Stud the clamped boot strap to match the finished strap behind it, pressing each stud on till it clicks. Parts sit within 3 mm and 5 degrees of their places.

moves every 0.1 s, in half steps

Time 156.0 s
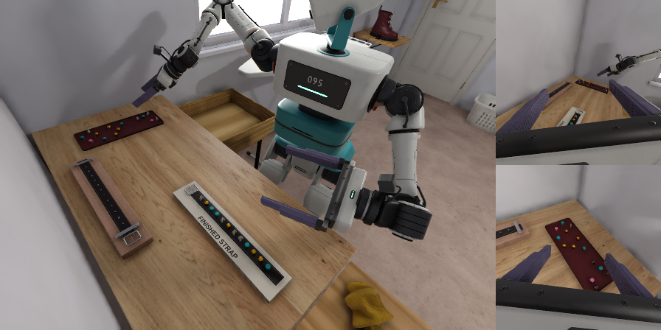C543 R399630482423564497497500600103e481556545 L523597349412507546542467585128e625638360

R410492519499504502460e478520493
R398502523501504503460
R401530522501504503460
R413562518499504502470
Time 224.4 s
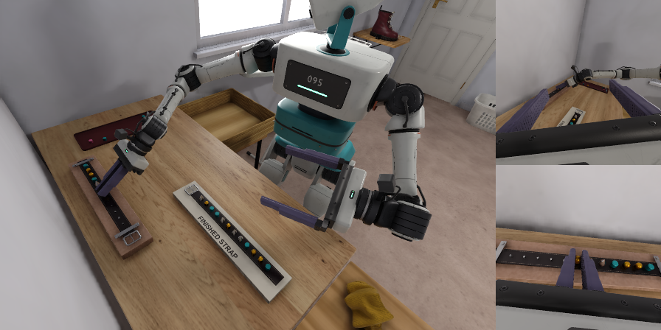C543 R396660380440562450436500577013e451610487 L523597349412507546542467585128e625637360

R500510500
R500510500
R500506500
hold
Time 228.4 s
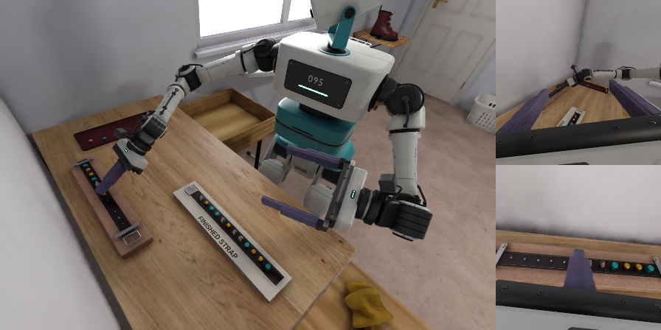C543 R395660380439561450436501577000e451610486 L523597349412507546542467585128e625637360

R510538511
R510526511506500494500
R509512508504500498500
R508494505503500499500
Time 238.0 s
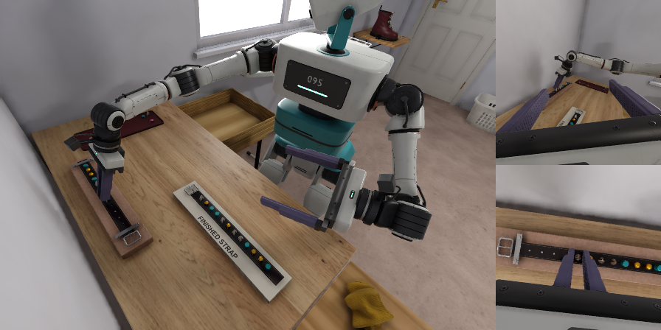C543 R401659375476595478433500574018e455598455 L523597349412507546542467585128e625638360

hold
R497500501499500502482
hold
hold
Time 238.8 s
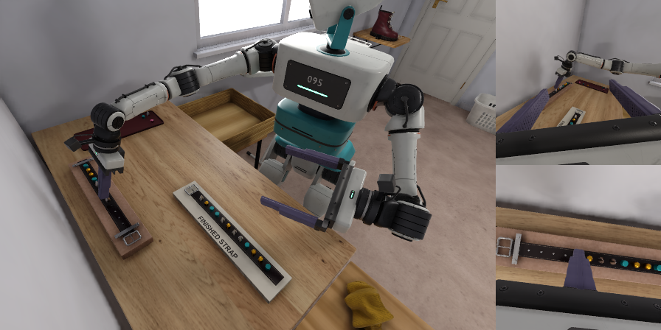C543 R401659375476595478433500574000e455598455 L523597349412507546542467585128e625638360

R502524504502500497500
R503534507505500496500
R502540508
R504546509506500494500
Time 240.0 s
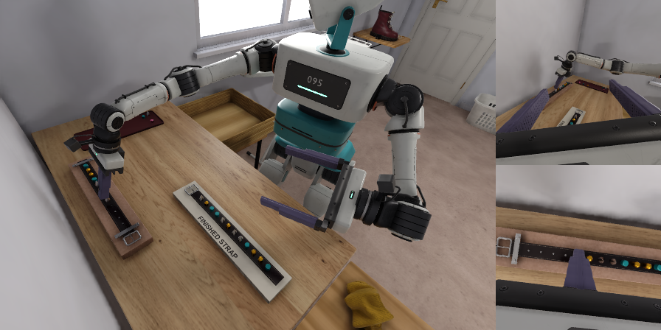C543 R401659375476595478433500574000e455598455 L523597349412507546542467585128e625638360

R485458535494506506500
R468462569491514511523
R455476597489520514500e471502617
R448486612488522516500
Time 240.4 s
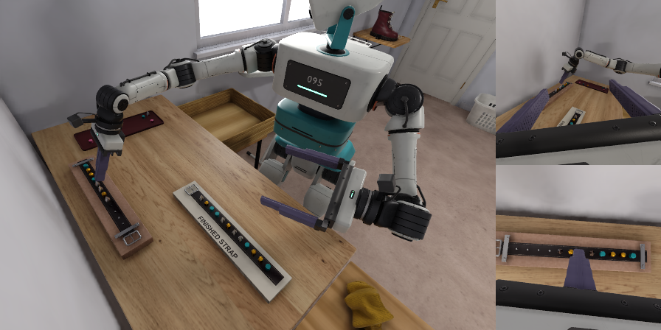C543 R396651386468592476439500579000e449598473 L523597349412507546542467585128e625637360

R448494619487522517500
R448498619488522519500
R447498618490522520500
R447500618490524520500
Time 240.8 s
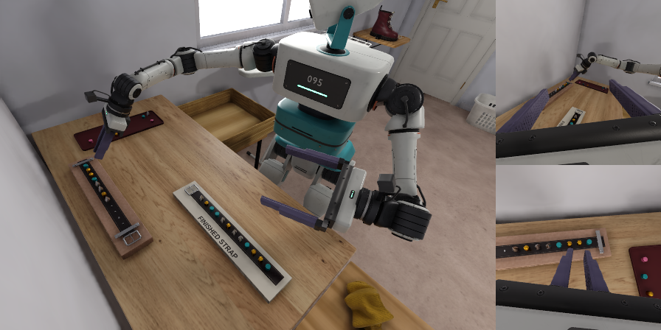C543 R384649412451583474453500588023e449597500 L523597349412507546542467585128e625637360

R447500618492524521500
R447502618492522521500
R448508619494522520500
R450518615496522521500
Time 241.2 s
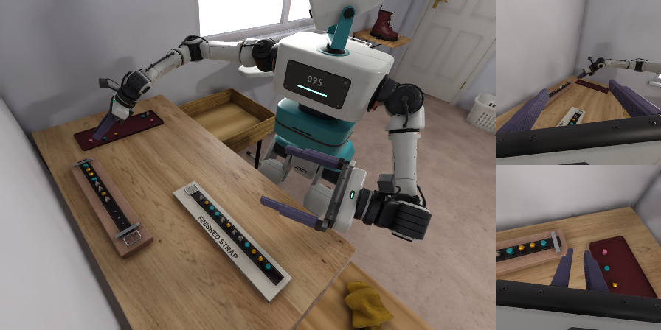C543 R370650442433571480472500596023e454591519 L523597349412507546542467585128e625637360

R456538600495520518500
R465556582498516515500
R479560548499510509500
R494556517
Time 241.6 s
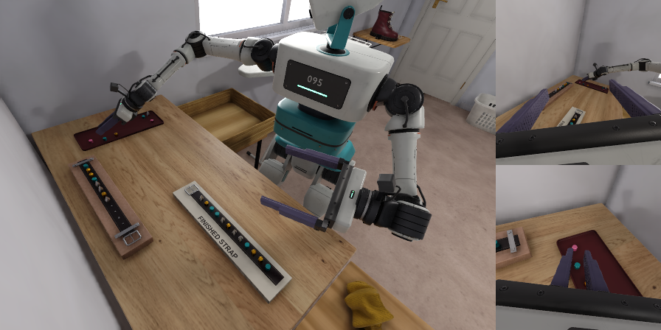C543 R363660459423563487483500599023e456590524 L523597349412507546542467585128e625637360

R499544502
R500530500
R500516500
hold
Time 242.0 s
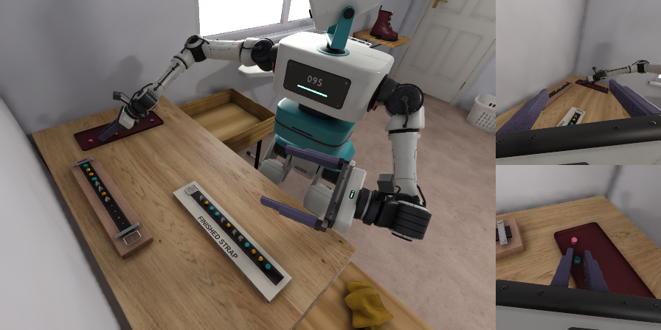C543 R362667460423562487483500599023e456593522 L523597349412507546542467585128e625637360

R501500498
hold
hold
hold
R500500500499500502477
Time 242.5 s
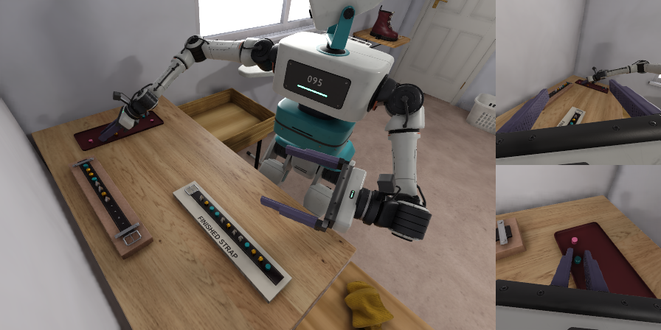C543 R362667460423563487483500599023e456593522 L523597349412507546542467585128e625637360

hold
hold
hold
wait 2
R500492500
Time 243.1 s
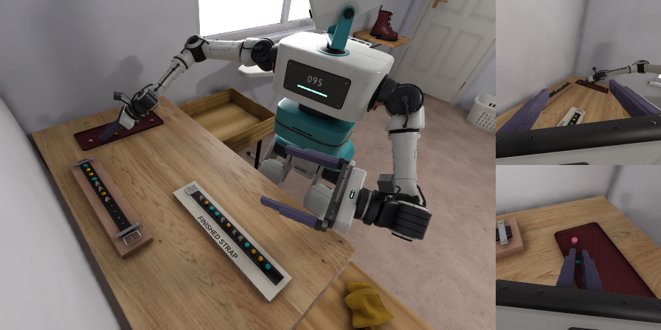C543 R362667460423562487483500599013e456593522 L523597349412507546542467585128e625637360

R500476500
R503452492
R510432478501496498500
R524430451501490498500
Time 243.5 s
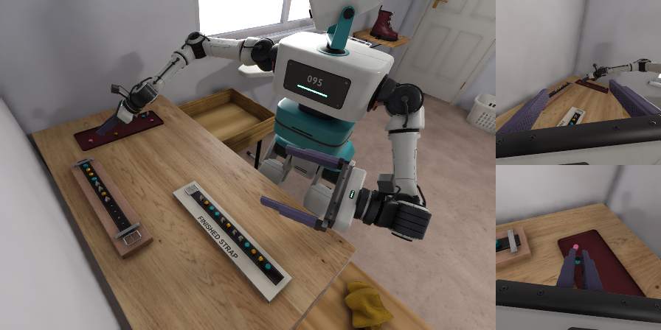C543 R363658457423562486482500598013e456590524 L523597349412507546542467585128e625637360

R538444418500484500500
R548466395499480502500
R553482387500478500500
R552492384500478500500e484524459
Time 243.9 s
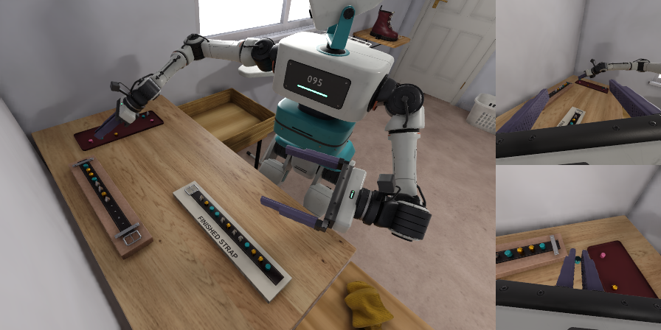C543 R374649436426562475468500595013e454592520 L523597349412507546542467585128e625637360

R552498384500478500500
R555498383499476502500
R554500385498476499500
R554500385498478499500
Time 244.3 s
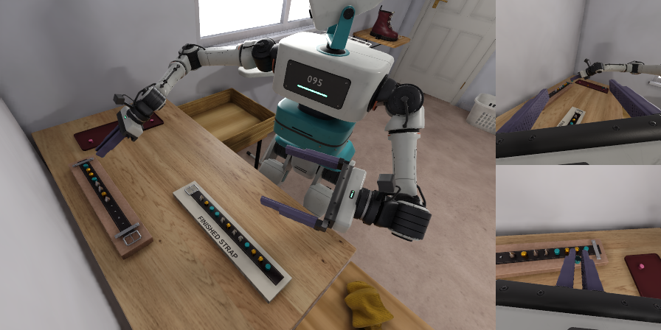C543 R386648410431562463452500588013e451599508 L523597349412507546542467585128e625637360

R554502385500478500500
R554502385500476500500
R553504387500476500500
R552508393497478501500
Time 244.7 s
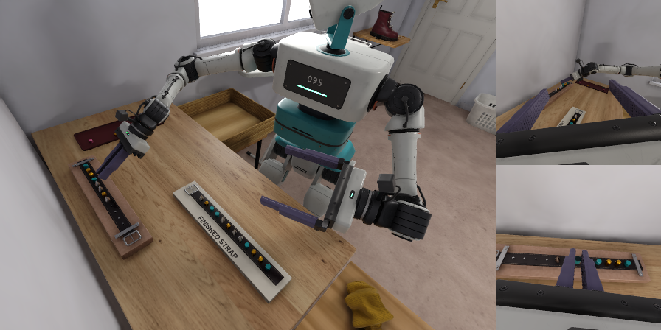C543 R398649385439563451438500578013e450605492 L523597349412507546542467585128e625637360

R546514406497482501500
R533522433500488500500
R518528464500492500500
R506522487
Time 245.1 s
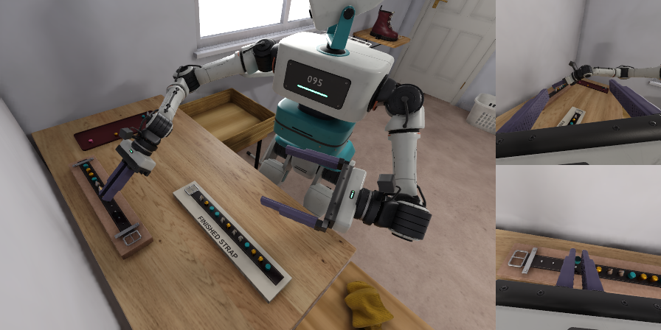C543 R405654369444562445430500571013e451609481 L523597349412507546542467585128e625637360

R501512498
hold
hold
hold
R498508503
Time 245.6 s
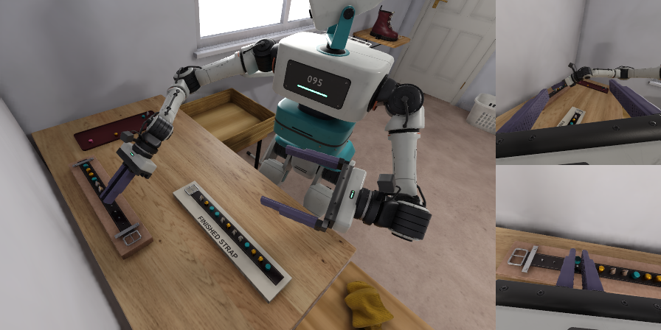C543 R406655369444562445430500571013e451610481 L523597349412507546542467585128e625637360

R498516506
R498522506
R499520502
R501516498
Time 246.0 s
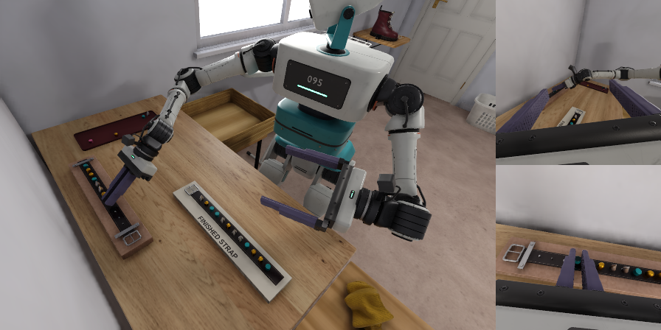C543 R405659370444562445430500571013e452611481 L523597349412507546542467585128e625637360

R500514500
R500512500
R500510500
hold
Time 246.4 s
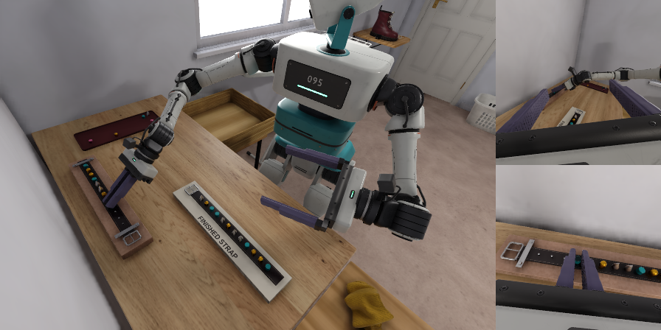C543 R405661370444562445430500571013e452612481 L523597349412507546542467585128e625637360

hold
R500502500500500500500
hold
hold
hold
R500500500
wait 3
R500500500500500500510
R500500500500500500505
hold
hold
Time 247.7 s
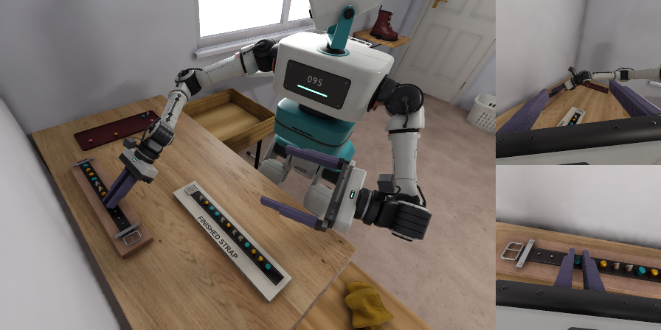C543 R406661370444562444430500571023e452612481 L523597349412507546542467585128e625637360

hold
hold
hold
R500498500
R500496500
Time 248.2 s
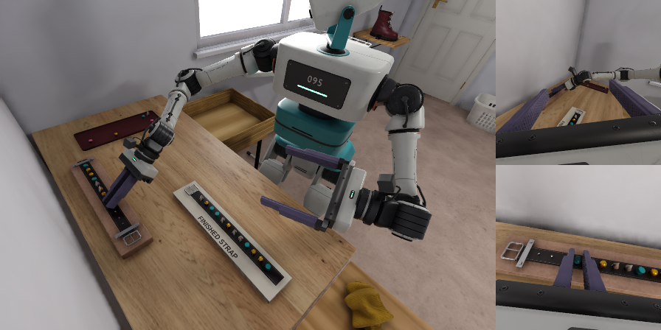C543 R405661370444562445430500571018e452612481 L523597349412507546542467585128e625637360

R500492500501500498500
R498488499
R498490499
hold
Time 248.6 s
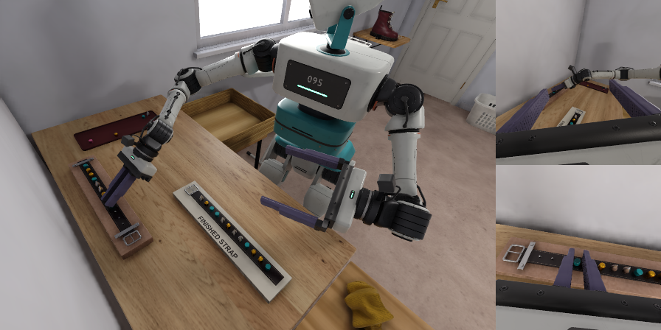C543 R405659370444562445430500571018e452611481 L523597349412507546542467585128e625637360

hold
R502500501500500500482
hold
hold
hold
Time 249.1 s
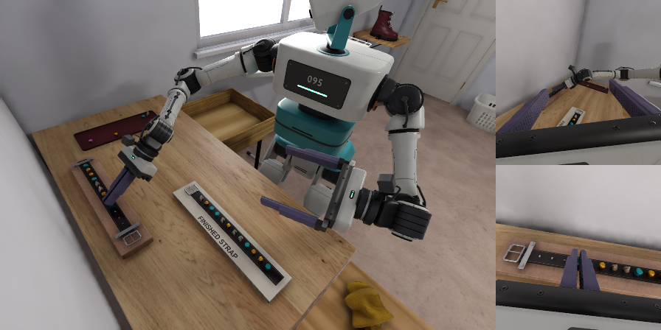C543 R405659370444562445430500571000e452611481 L523597349412507546542467585128e625637360

hold
hold
R500502500
R499510502503500499500
R501520503
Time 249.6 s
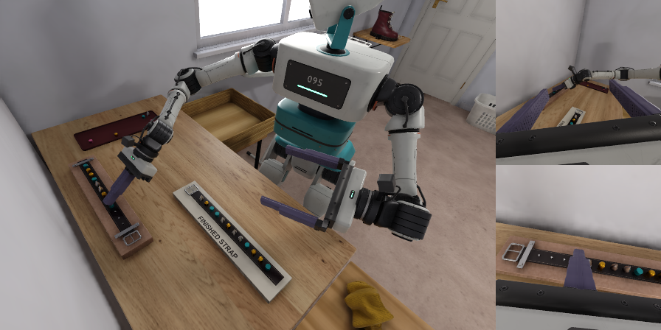C543 R405660370444563445430500571000e452611481 L523597349412507546542467585128e625637360

R502526504502502497500
R505536508506502494500
R504546509
R502552511507500493500
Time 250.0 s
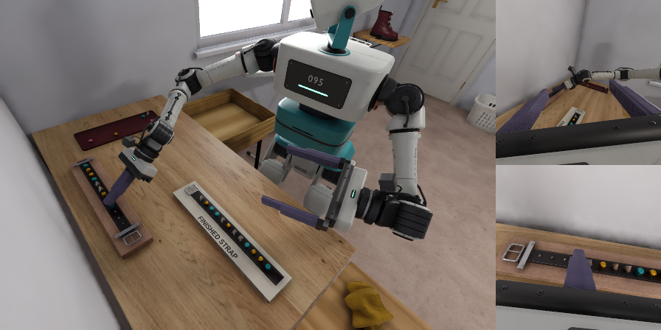C543 R405660370444562445430500571000e452611481 L524597349412507546542468585128e625637360

R502554511
R502552511
hold
hold
R504542509509502494500
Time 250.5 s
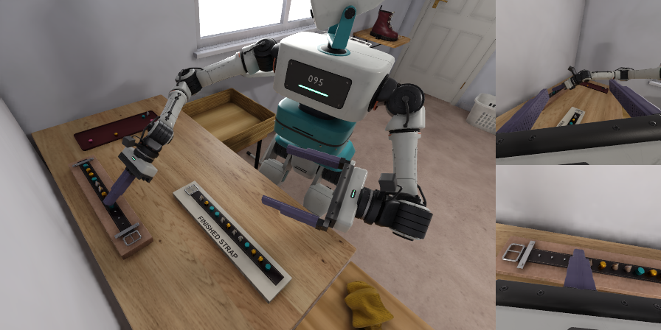C543 R405660370444562444430501571000e452612481 L524597349412507546542468585128e625638360

R503532507508502495500
R499516502504500498500
R498498499502500501500
R498480499
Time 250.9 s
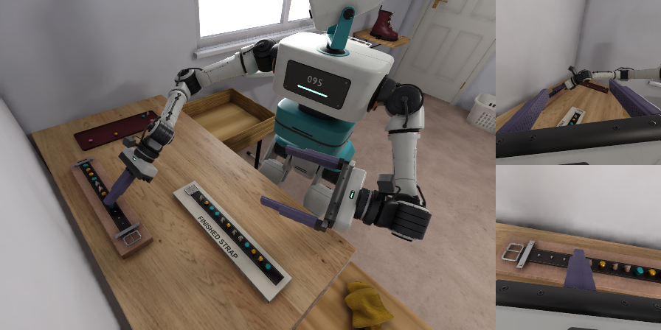C543 R405660370444562445430500572000e452612481 L523597349412507546542467585128e625638360

R500462504
R494454536501502498500
R485456571501506498523
R481468601500510500500
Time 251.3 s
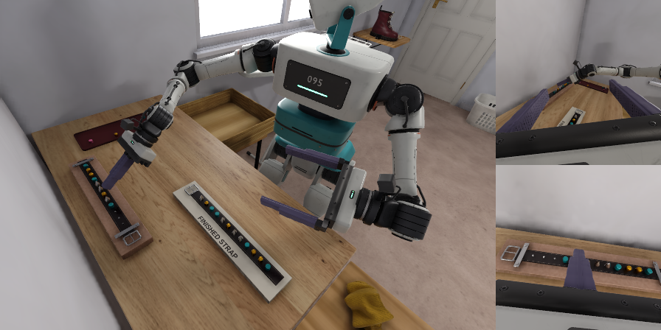C543 R403650381442562447433500574000e450606489 L523597349412507546542467585128e625637360

R480484620500512500500
R478494628501512498500
R477498630501512498500
R479500629500512500500
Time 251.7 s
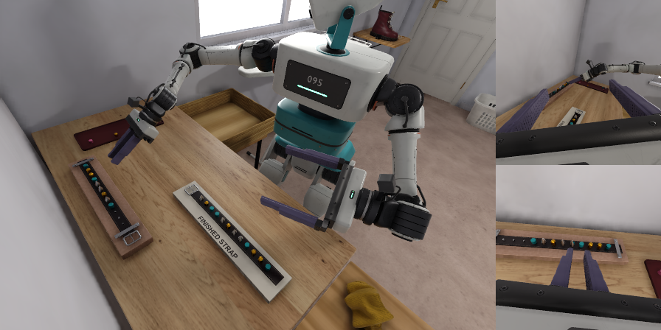C543 R398648409438563453440500580023e452597512 L523597349412507546542467585128e625637360

R482502629500512500500
R482502629501512498500
R484502630501512498500
R484502630501512498500
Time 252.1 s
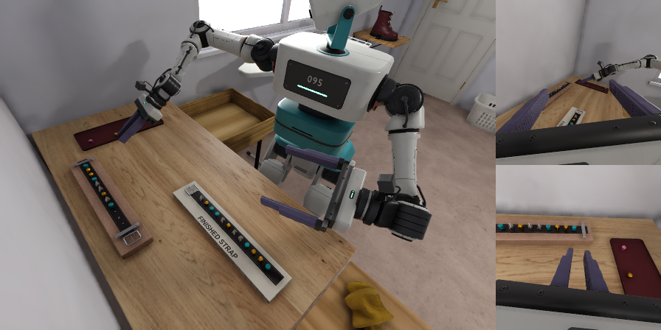C543 R394649438434563459447500585023e460581531 L523597349412507546542467585128e625637360

R484502630501512498500
R487500629500512500500
R488500630500512500500e556444543
R488502630501512498500e557458541
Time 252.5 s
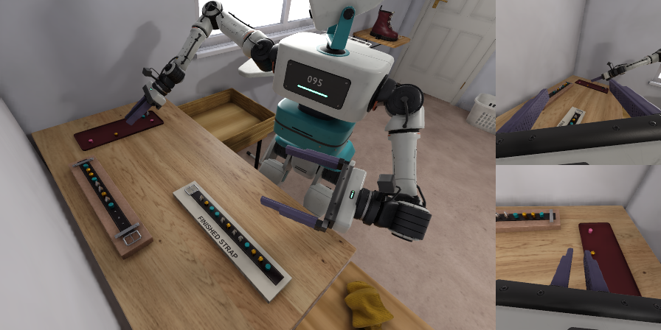C543 R392649464431563464454500589023e472566542 L523597349412507546542467585128e625638360

R488504630501512498500
R488510630501512498500
R491520627502512501500
R493540612502510501500
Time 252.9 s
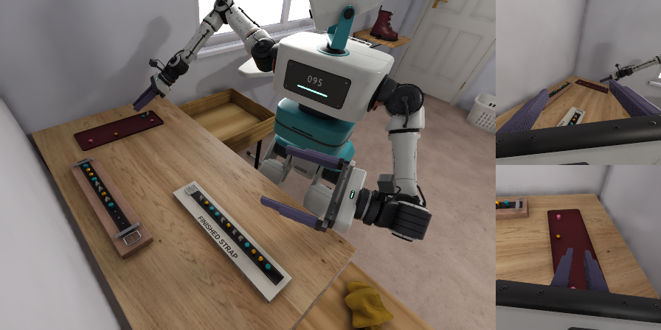C543 R389651493428563471462500593023e483561549 L523597349412507546542467585128e625637360

R495558589501508498500
R496562552501506498500
R499556516
R502542501
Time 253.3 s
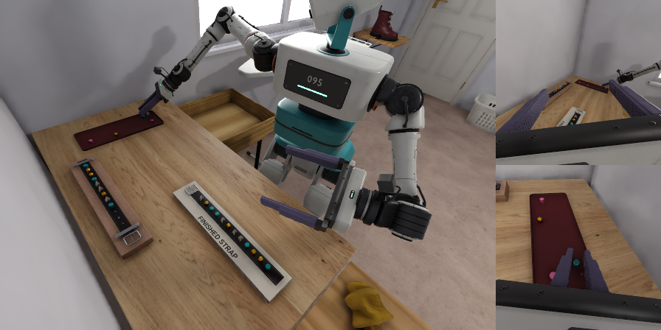C543 R388663505428564473466500594023e485571553 L523597349412507546542467585128e625637360

R500530500
R500516500
hold
hold
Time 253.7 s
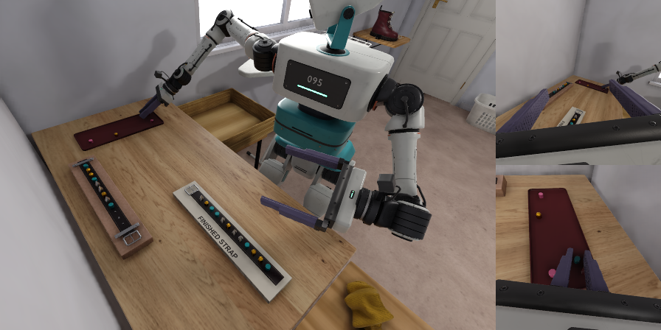C543 R389668505428564474466500594023e485575553 L523597349412507546542467585128e625637360

hold
hold
R500498500500500500477
hold
hold
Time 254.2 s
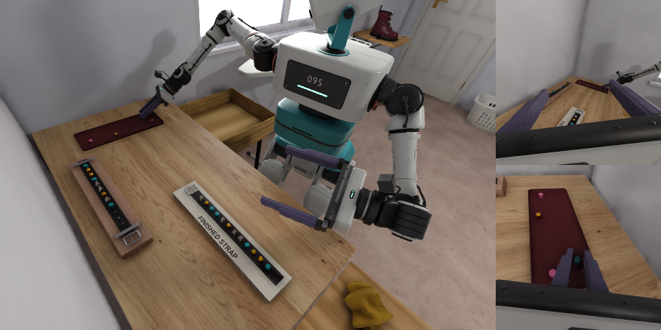C543 R389667505428564474466500594022e485574553 L523597349412507546542467585128e625637360

hold
hold
hold
R500498500
R500484500
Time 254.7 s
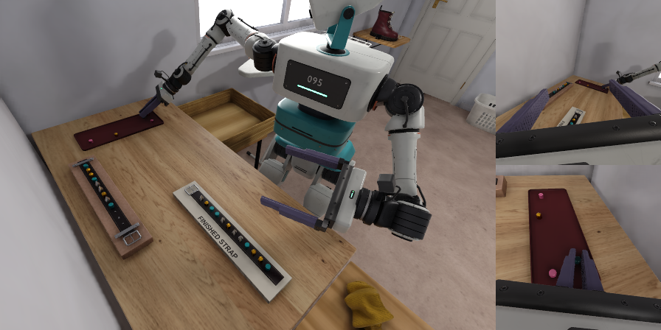C543 R389667505428564474466500594013e485574553 L523597349412507546542467585128e625637360

R499464497
R501442484500498500500
R501428461500496500500e502446489
R503438424500494500500e485454479
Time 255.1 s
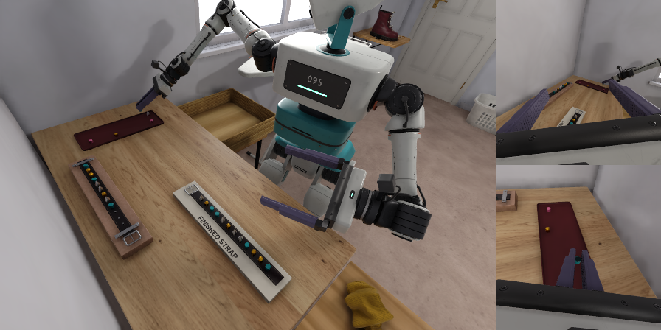C543 R389653499428564473465500594013e485564551 L523597349412507546542467585128e625637360

R502456392499490502500
R503476376499488502500
R505488373500488500500
R509494373500488500500
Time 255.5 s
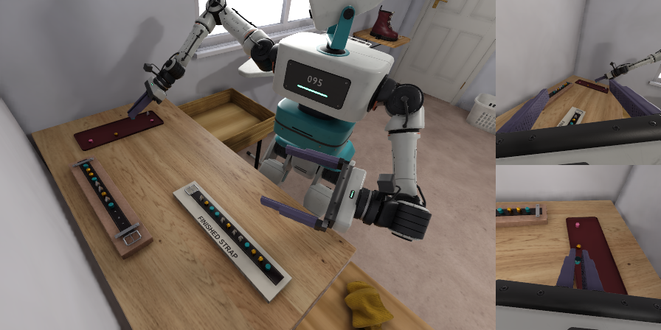C543 R390649475430564468458500591013e475562544 L523597349412507546542467585128e625638360

R509498373499488502500
R512498373497486501500
R514498374498486499500
R514498374500488500500
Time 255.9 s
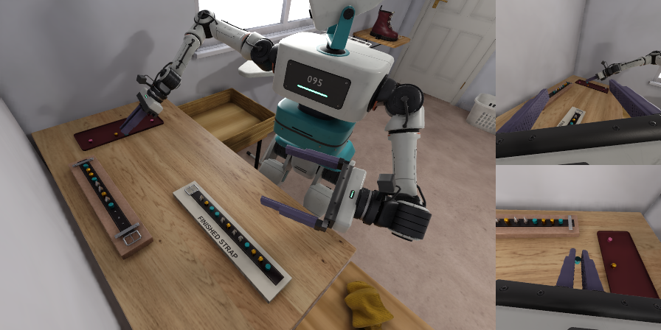C543 R393649443435564460448500585013e464573535 L523597349412507546542467585128e625638360

R516500375499488502500
R517500376499488502500
R520498375499488502500e463578427
R523498375500488500500
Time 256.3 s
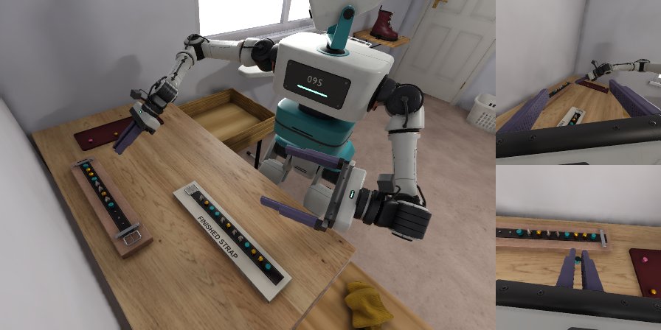C543 R398649415438564454440500580013e455592521 L523597349412507546542467585128e625638360

R523498375500488500500
R526500377500488500500
R527500375499486502500
R529502376499486502500
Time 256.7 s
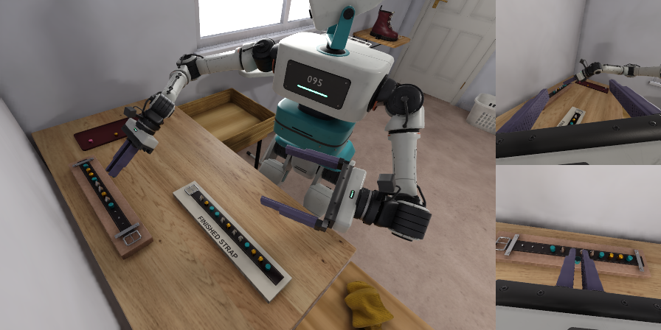C543 R404649387443564449433500574013e451605499 L523597349412507546542467585128e625637360

R531506380497488501500
R531510392498490499500
R526516410500492500500
R515524446499494502500
